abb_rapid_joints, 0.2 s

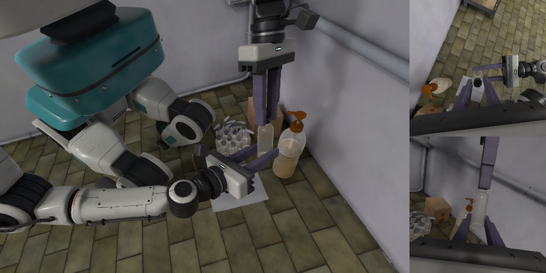R joints 7 17 -41 84 99 -30 75, 430 85 396, 37 90 -25, 91 -29 28, 37. L joints 55 49 -72 122 63 -71 -130, 410 110 488, 19 -33 -93, -33 -91 25, 32. Torso joints 12. Camera 500 -226 833, -43 49 -76, 84 52 -15
T_ROB_R: MoveAbsJ [6.8,16.6,-40.9,83.6,98.7,-30.0,74.7], vmax, fine, tool0;
T_ROB_R: g_MoveTo 37.2;
T_ROB_L: MoveAbsJ [55.3,49.5,-72.2,121.5,63.3,-71.4,-129.7], vmax, fine, tool0;
T_ROB_L: g_MoveTo 32.4;
Set_torso [12.2];

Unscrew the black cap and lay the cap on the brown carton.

T_ROB_R: g_MoveTo 29.7;
T_ROB_L: MoveAbsJ [55.5,49.7,-72.2,121.2,64.1,-70.9,-132.5], vmax, fine, tool0;
